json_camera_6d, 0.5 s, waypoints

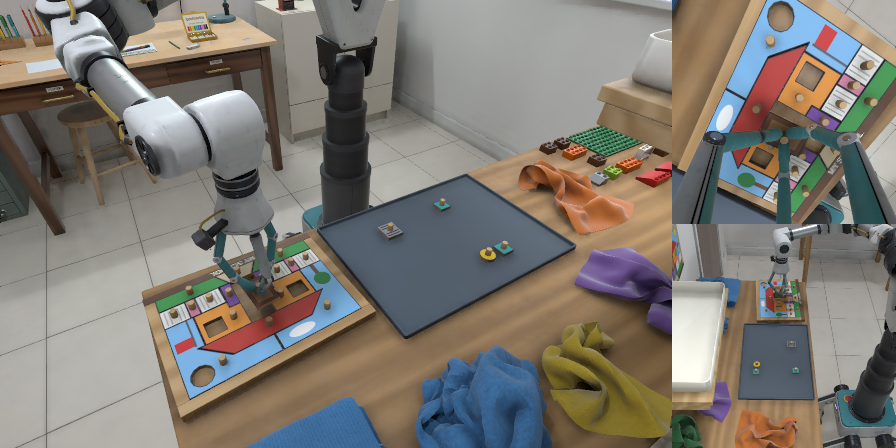R -131 106 670, 1 77 64, -53 -53 66, 6, tips 0 -9 198, 8 5 198, -9 5 198. Base. Camera 1288, -1 -77 -64
{"arm": {"position": [-0.131, 0.106, 0.670], "rotation": [-0.845, 0.347, -0.407, -0.535, -0.533, 0.656], "gripper": 0.006, "thumb": [0.000, -0.009, 0.198], "index": [0.008, 0.005, 0.198], "middle": [-0.009, 0.005, 0.198]}, "base": [0.000, 0.000, 0.000]}

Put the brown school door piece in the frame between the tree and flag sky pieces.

{"arm": {"position": [-0.139, 0.122, 0.677], "rotation": [-0.864, 0.324, -0.386, -0.503, -0.544, 0.672], "gripper": 0.000, "thumb": [0.000, 0.003, 0.193], "index": [-0.009, -0.004, 0.191], "middle": [0.008, -0.005, 0.190]}, "base": [0.000, 0.000, 0.000]}
